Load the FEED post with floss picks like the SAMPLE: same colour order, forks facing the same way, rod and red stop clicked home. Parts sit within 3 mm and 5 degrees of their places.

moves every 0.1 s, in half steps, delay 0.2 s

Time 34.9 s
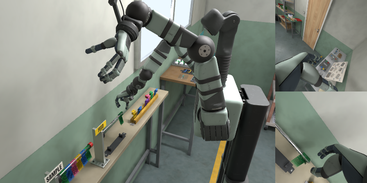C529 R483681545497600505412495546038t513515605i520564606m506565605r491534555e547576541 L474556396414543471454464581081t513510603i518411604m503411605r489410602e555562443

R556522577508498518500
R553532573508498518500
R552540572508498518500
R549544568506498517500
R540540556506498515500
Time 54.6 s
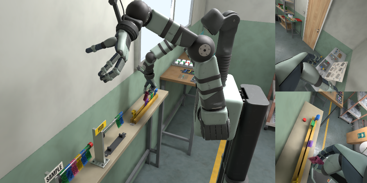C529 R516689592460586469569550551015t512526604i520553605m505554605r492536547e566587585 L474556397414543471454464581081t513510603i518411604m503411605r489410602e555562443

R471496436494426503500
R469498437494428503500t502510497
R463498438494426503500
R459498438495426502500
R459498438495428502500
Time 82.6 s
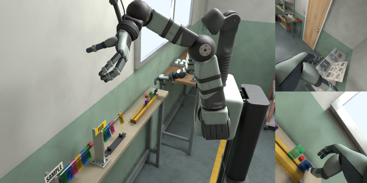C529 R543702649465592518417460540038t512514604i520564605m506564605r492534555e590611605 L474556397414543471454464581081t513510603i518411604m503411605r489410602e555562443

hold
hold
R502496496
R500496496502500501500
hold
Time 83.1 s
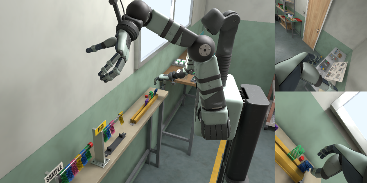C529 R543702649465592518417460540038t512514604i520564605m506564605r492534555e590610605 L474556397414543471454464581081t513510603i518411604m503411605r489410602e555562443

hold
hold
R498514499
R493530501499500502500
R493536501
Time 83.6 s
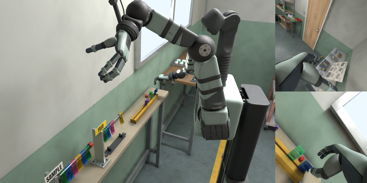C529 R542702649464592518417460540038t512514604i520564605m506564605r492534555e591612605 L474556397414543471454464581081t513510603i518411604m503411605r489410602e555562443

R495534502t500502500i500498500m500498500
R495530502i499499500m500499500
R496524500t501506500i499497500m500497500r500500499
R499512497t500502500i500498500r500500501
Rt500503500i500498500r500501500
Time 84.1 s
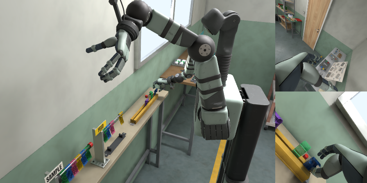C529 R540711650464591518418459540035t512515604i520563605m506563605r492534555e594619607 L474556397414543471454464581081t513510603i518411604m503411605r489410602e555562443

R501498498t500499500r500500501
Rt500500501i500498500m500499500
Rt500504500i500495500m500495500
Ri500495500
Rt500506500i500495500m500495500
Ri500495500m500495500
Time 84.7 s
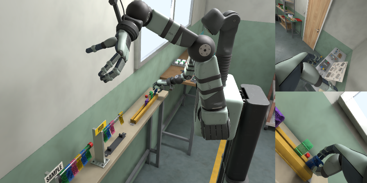C529 R540713650464591518418460540026t513520605i520558605m506558605r492534556e595622608 L474556397414543471454464581081t513510603i518411604m503411605r489410602e555562443

Rt500504500i500495500m500495500
Rt500504500i500495500m500495500
Rt500501500i500499500m500499500
Rt500506498i500498499m500498499r500500499
Rt501511497i499496498m499497498r500500497
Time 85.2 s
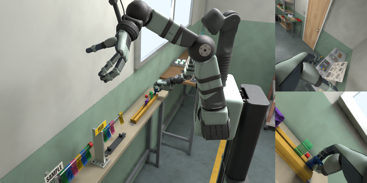C529 R540713650464591518418459540016t513524605i520552606m506553606r492534556e595621608 L474556397414543471454464581081t513510603i518411604m503411605r489410602e555562443

Rt501513496i499494498m499495498
Rt501511497
Rt501511497i499494498m500495498r500500498
Rr500500498
Rr500500498
R501494498
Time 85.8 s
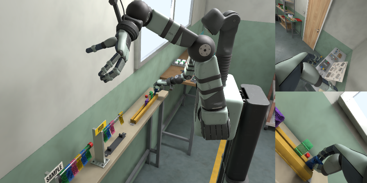C529 R540713650464591518418460540014t513525604i520552605m505552605r492534552e595621608 L474556397414543471454464581081t513510603i518411604m503411605r489410602e555562443

R502474496r500500498
R500450496
R499432493
R496420486r500501498
R484420466499500497500
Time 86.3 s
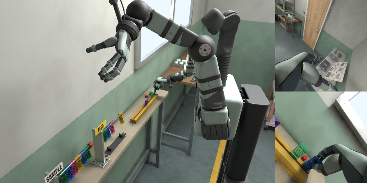C529 R540706650464591518418460540014t513525604i520552605m505552605r492534550e592616607 L474556397414543471454464581081t513510603i518411604m503411605r489410602e555562443

R474430444498500495500
R462456424497500494500e463432459
R455480411496500491500r500501499e464448462
R452490405494500490500
R450492404494500490500
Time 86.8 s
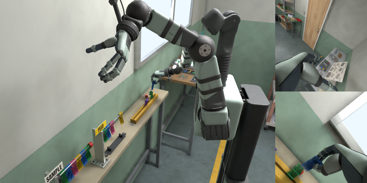C529 R531690634468594516416465541014t513525604i520552605m505552605r492535548e580593595 L474556397414543471454464581081t513510603i518411604m503411605r489410602e555562443

R452494405496500491500
R450492404496498491500
R450492404494498490500
R452494405494500490500
R452496405494500490500
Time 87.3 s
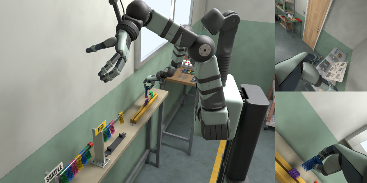C529 R519688611476596512413473542014t513525604i520552605m505552605r492536547e569585584 L474556397414543471454464581081t513510603i518411604m503411605r489410602e555562443

R450496404496500491500
R450496404496500491500
R452496405494500490500
R452498405494502490500
R452498405495502493500
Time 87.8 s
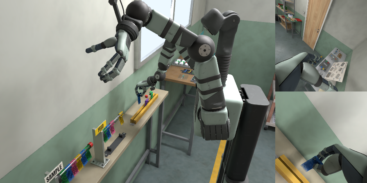C529 R504688582487599507411485543014t513525604i520552605m505552605r492536547e549577553 L473556397414543471454464581081t513510603i518411604m503411605r489410602e555562443

R451500407496502491500
R451500407496504491500e489506432
R453500408496506491500e495504468
R453500412496506491500e492508482
R462502429497504494500e490512490
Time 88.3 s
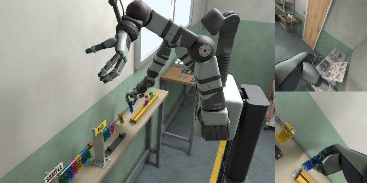C529 R490688556496600504411495546014t513525604i520552605m505552605r492536547e544578531 L474556396414543471454464581081t513510603i518411604m503411605r489410602e555562443

R473500449498502495500e489512499
R488498473e494508503
R498498492
hold
hold
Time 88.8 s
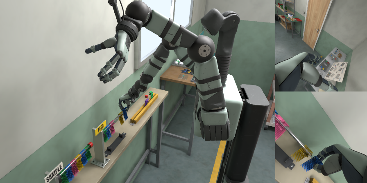C529 R484688544501600502412500548014t513525604i520552605m505552605r492536547e543580530 L473556396414543471454464581081t513510603i518411604m503411605r489410602e555562443

hold
hold
R502500501
hold
R504500502
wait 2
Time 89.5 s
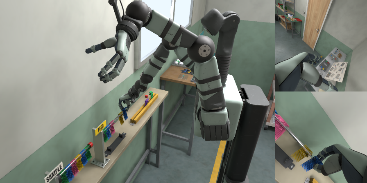C529 R484688544501600502412499548014t513525604i520552605m505552605r492536547e543580530 L474556397414543471454464581081t513510603i518411604m503411605r489410602e555562443

hold
R501500498
R498500495501498498500
R498500492
R497500489503498499500
R497498489
R499498490e494504503
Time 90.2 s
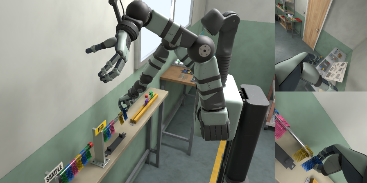C529 R483689543501600503412500547014t513525604i520552605m505552605r492536547e542581530 L474556397414543471454464581081t513510603i518411604m503411605r489410602e555562443

R499498490e493504512
R498500492t500511497r500501500e493506512
R498500492e494506506
R498498492
R496498491
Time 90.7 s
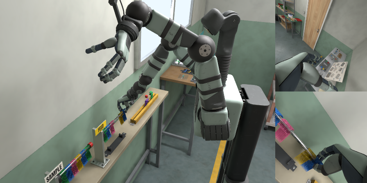C529 R482689540502600504412500547014t512525604i520552605m505552605r492536547e541582530 L474556397414543471454464581081t513510603i518411604m503411605r489410602e555562443

R497498489499500497500
R499498490
R498498492497500496500
R498498492497500496500
R498500492497500496500
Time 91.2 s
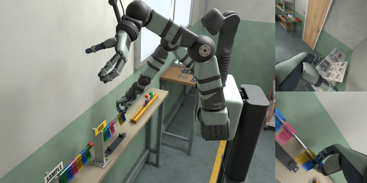C529 R480689538503600503412501547014t512525604i520552605m505552605r492537547e541582529 L474556396414543471454464581081t513510603i518411604m503411605r489410602e555562443

R498500492
R496498491499500497500
R496498491
R499500490
R499500490
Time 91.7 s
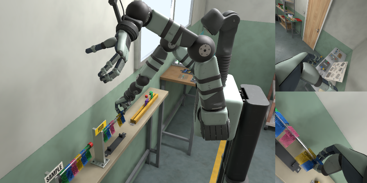C529 R479689535506600501412505547014t512525604i520552605m505552605r492537547e540582529 L474556397414543471454464581081t513510603i518411604m503411605r489410602e555562443

R498498492
R499498493
hold
hold
R502498501
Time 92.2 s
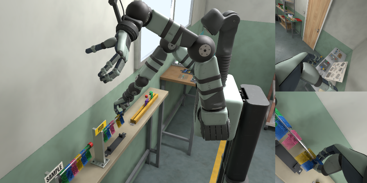C529 R478689533507600502412505547014t512525604i520552605m505552605r492537547e540583527 L474556397414543471454464581081t513510603i518411604m503411605r489410602e555562443

hold
R502500501
R503502504
R503504504t502512497m500495498
R503504504
R502504501t501506498i500497499m500497499
R502502501t499500500i500499500m499500500
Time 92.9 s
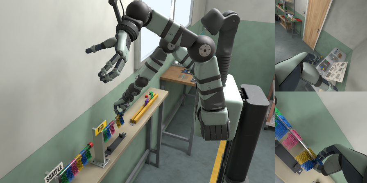C529 R478689533507600501412505547014t512525604i520552605m505552605r492537547e540584527 L474556397414543471454464581081t513510603i518411604m503411605r489410602e555562443

Rt500499500i500501500m500501500
Rm500501500
Rt500499500i500502500m500501500
Rm500502500
Rt500495500i500506500m500506500
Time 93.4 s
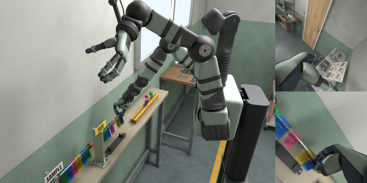C529 R478690533506600501412505547017t512523605i520553605m505553605r492537547e539584527 L474556396414543471454464581081t513510603i518411604m503411605r489410602e555562443

Rt500493500i500508500m500507500r500499504
Rt501495500
Rt501498500i500503500r500499504
Rt500501500r500499504
Rt500501500r500499504
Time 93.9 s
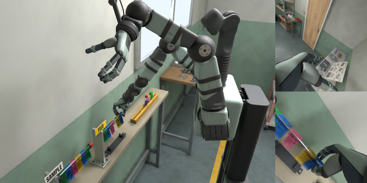C529 R478690533507600501412505547031t512517605i520561605m505560605r492536550e539584527 L473556397414543471454464581081t513510603i518411604m503411605r489410602e555562443

R501486503t500497500i500503500m500503500r500499503
R499464506m500504500r500499502
R512456520498514499500i500503500
R538464539495536497500
R560478556493556496500
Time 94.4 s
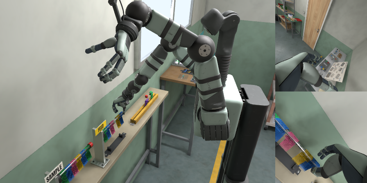C529 R477685534507600501412505548036t512515605i520564605m505564605r492534555e541582528 L473556396414543471454464581081t513510603i518411604m503411605r489410602e555562443

R573488566494568494500
R578494570492572493500
R577498572491572495500
R574500573492572498500
R572502576492574498500
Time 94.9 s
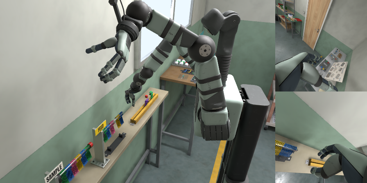C529 R497681552508599488459514590038t512515605i520565605m505565605r492534555e548575536 L474556396414543471454464581081t513510603i518411604m503411605r489410602e555562443

R568504576491574500500
R565506577491572500500
R561510580490572501500
R555512583491572504500
R549516584493572505500
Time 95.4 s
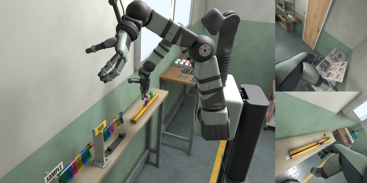C529 R514682573496597478527523594038t512515605i520565605m505565605r492534555e552575553 L474556397414543471454464581081t513510603i518411604m503411605r489410602e555562443

R545518584494574503500
R539520586494572506500
R536524588496572507500
R533528589496572507500
R526528590498572508500
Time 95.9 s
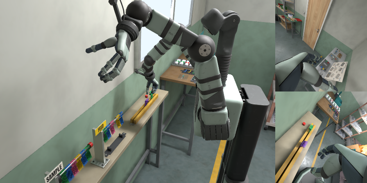C529 R524687595478595480575530559038t512515605i520565605m505565605r492534555e557580570 L474556397414543471454464581081t513510603i518411604m503411605r489410602e555562443

R520530591500572509500
R518532592501572510500
R516532591501570510500
R512532589501568510500
R510528577502558508500
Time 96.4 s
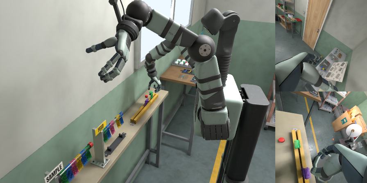C529 R530697624463593502592537491038t512515605i520565605m505565605r492534555e562596590 L474556397414543471454464581081t513510603i518411604m503411605r489410602e555562443

R507522558503546506500
R504512534503530504500
R502502513
hold
hold
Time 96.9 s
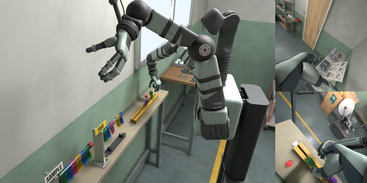C529 R532703639462591518581541459038t512515605i520565605m505565605r492534555e563607596 L474556397414543471454464581081t513510603i518411604m503411605r489410602e555562443

hold
hold
hold
R503498495
R501496494
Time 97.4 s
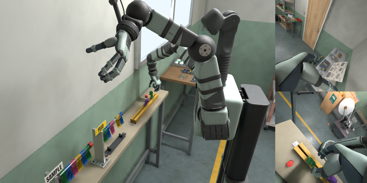C529 R531702639462591518581542460038t512515605i520565605m505565605r492534555e563607596 L474556397414543471454464581081t513510603i518411604m503411605r489410602e555562443

hold
hold
hold
R498514499
R495530502
R494536503
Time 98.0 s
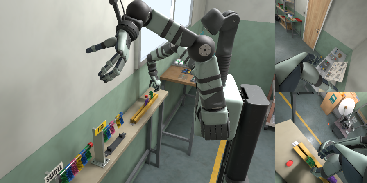C529 R531702638462591518582542460038t512515605i520565605m505565605r492534555e563607596 L474556397414543471454464581081t513510603i518411604m503411605r489410602e555562443

R495534502t500503500i500499500m500499500
R496530500m500499500
R497526501502500501500t500507499i500497500m500498500r500500499
R498514499t500501500i500499500m500499500r499500500
Rt500501500r500500501
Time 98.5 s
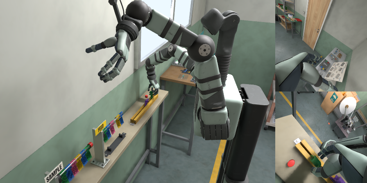C529 R529711639462591518582541460035t513516605i520564605m505564605r492534555e559614597 L473556397414543471454464581081t513510603i518411604m503411605r489410602e555562443

Rt500504500i500498500m500498500r500500499
Rt500501500i500499500m500499500r501500500
Rt500503500i500495500m500496500
Rt500504500m500496500r500500501
Ri500495500m500495500
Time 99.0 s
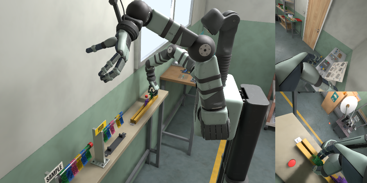C529 R529713639462591518581542460028t513521604i520561605m505562605r492534555e559616597 L474556397414543471454464581081t513510603i518411604m503411605r489410602e555562443

Rt500504500i500495500m500495500
Rt500503500i500495500m500496500
Rt500500499i500499500m501500500
Rt500505498i499498499m500499499r500500499
Rt501509497i499496498m500497498r500500497
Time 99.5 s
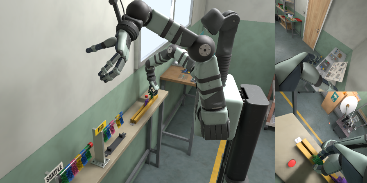C529 R529713639462591518581542460020t513524605i520556606m505556605r492534556e559616597 L474556397414543471454464581081t513510603i518411604m503411605r489410602e555562443

Rt501511497i499495498m499495498
hold
Rt501509498i499495499r500500498
Rr500500498
Rr500500498
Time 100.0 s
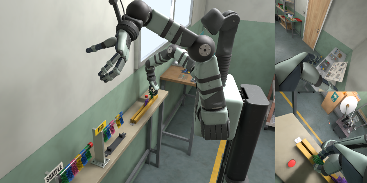C529 R529713639462591518582542460017t513526604i520556605m505556605r492534553e559616597 L474556397414543471454464581081t513510603i518411604m503411605r489410602e555562443

Rt500508498i500494499r500500498
R501494498
R501476498r500500498
R501454494
R498442478500490500500
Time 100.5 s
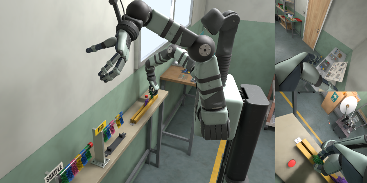C529 R529712640462591518582542460017t513526604i520556605m505556605r492534550e559614597 L474556397414543471454464581081t513510603i518411604m503411605r489410602e555562443

R494438458500478500500r500501499
R493436439500470500500t501508498i499495499m500495499
R492438424500462500500r500501499
R495448415502450501500r500501499
R498462412501440503500t501509498i499494499
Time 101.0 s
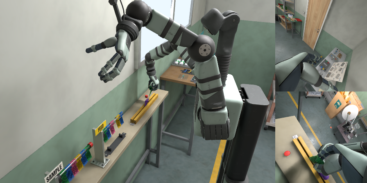C529 R527696627459591509588542479015t512527604i520555605m505555605r492535548e564598592 L474556397414543471454464581081t513510603i518411604m503411605r489410602e555562443

R503476412499432502500
R503488412499428502500
R499494415498428504500
R496494416498428504500
R491494417498428504500
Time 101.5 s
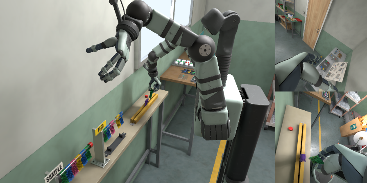C529 R526690605458590485585544530015t512527604i519554606m505555605r492535547e568587586 L474556397414543471454464581081t513510603i518411604m503411605r489410602e555562443

R485494419496428503500
R481494423496428503500
R474496426496428503500
R467498427497428501500
R461498430497428501500
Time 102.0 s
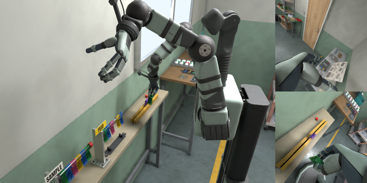C529 R522689580479588457540548578015t512527604i519554606m505555605r492535547e565579577 L474556397414543471454464581081t513510603i518411604m503411605r489410602e555562443

R454498434496428500500
R448498437496428500500
R441498438496428500500
R437500440496428500500
R432502442496428500500
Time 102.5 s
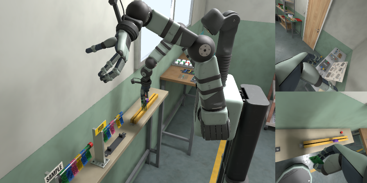C529 R511688564509586450487551585015t512527604i519554606m505555605r492535547e557579568 L474556397414543471454464581081t513510603i518411604m503411605r489410602e555562443

R426502443496428500500
R424502444496428500500
R425502449497432501500
R437502456497444501500
R454500468498458499500
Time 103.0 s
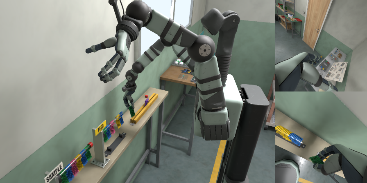C529 R489689548543584466434554551015t512527604i519554606m505555605r492535547e540586553 L473556397414543471454464581081t513510603i518411604m503411605r489410602e555562443

R477498483498476499500
hold
hold
hold
R502500501
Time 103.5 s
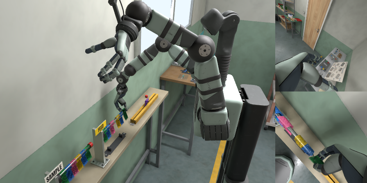C529 R483689544549583475425556536015t512527604i519554606m505555605r492535547e536590549 L474556397414543471454464581081t513510603i518411604m503411605r489410602e555562443

hold
R502500496503502504500
R502500492506502510500
R503498490505502512500
R501498489
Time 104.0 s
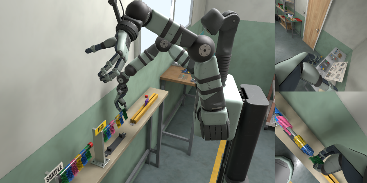C529 R483690543546585476424552538015t512527604i519554606m505555605r492535547e537589548 L473556397414543471454464581081t513510603i518411604m503411605r489410602e555562443

R499498490
R496500491
R496500491
R497500489
R499498490
